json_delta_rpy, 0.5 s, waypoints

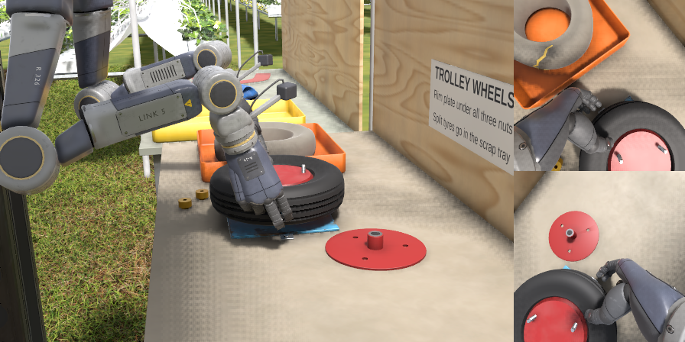R 424 -191 81, 25 71 -66, 24 -71 -66, 67, tips 15 5 124, 24 87 125, 6 88 125, -10 40 65, -21 39 59. L 433 55 85, 24 -70 -67, -24 -71 66, 66, tips 15 -7 124, 21 -88 125, 4 -88 126, -13 -88 122, -27 -88 110. Base. Camera 291 -1253 457, 9 95 -29, 99 -11 -3

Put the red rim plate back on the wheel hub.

{"right": {"position": {"x": 3.7, "y": -6.7, "z": 53.8}, "rotation": {"roll": -1.4, "pitch": -0.6, "yaw": 2.5}, "grip": 0.68, "thumb": {"thumb_x": 0.0, "thumb_y": 1.2, "thumb_z": 0.0}, "index": {"index_x": 0.0, "index_y": -2.0, "index_z": 0.0}, "middle": {"middle_x": 0.0, "middle_y": -0.5, "middle_z": 0.0}, "ring": {"ring_x": -0.1, "ring_y": 0.0, "ring_z": 0.5}, "little": {"little_x": 0.2, "little_y": 0.1, "little_z": 0.4}}, "left": {"position": {"x": 0.7, "y": 10.7, "z": 55.6}, "rotation": {"roll": 0.1, "pitch": -1.1, "yaw": -1.4}, "thumb": {"thumb_x": 0.0, "thumb_y": 0.2, "thumb_z": 0.0}, "index": {"index_x": -0.1, "index_y": 0.2, "index_z": 0.0}, "middle": {"middle_x": 0.0, "middle_y": 0.2, "middle_z": 0.0}, "ring": {"ring_x": 0.0, "ring_y": -0.2, "ring_z": 0.0}, "little": {"little_x": -0.7, "little_y": -1.9, "little_z": -0.4}}, "base": {"forward": 0.0, "left": 0.1, "turn_left": 0.0}}
